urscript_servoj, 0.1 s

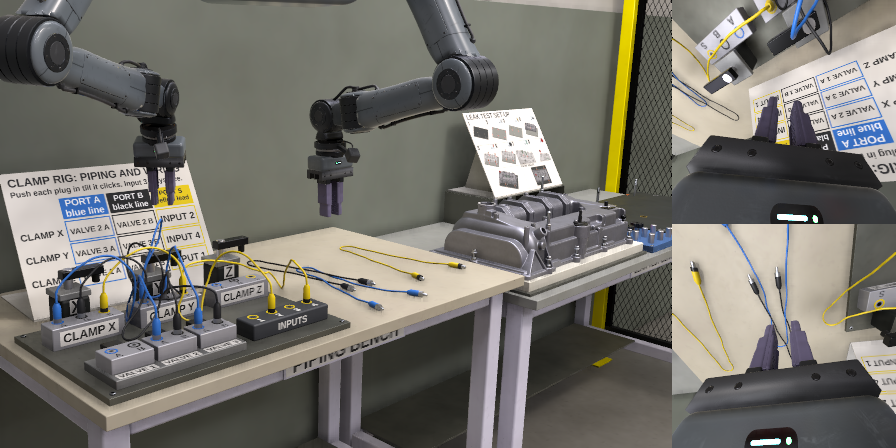R joints -36 14 -16 119 -6 -82 6, 196 -194 174, -1 -2 -100, -36 93 -2, 21. L joints -40 33 -29 131 9 -69 16, 184 175 225, 21 -7 -97, 31 95 0, 20. Torso joints 773. Base. Camera -1388 456 537, 90 -38 -22, -38 -92 2
servoj([-0.6221, 0.2457, -0.2747, 2.0786, -0.1055, -1.4360, 0.0977]) # right
rq_move(198) # right
servoj([-0.7031, 0.5692, -0.5143, 2.2883, 0.1569, -1.2054, 0.2825]) # left
rq_move(200) # left
set_torso([0.773])
set_base([0.000, 0.000, 0.0000])

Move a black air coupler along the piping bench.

servoj([-0.5029, 0.1933, -0.2561, 1.9219, -0.1346, -1.5599, 0.0486]) # right
servoj([-0.7040, 0.5680, -0.5126, 2.2884, 0.1548, -1.2050, 0.2828]) # left
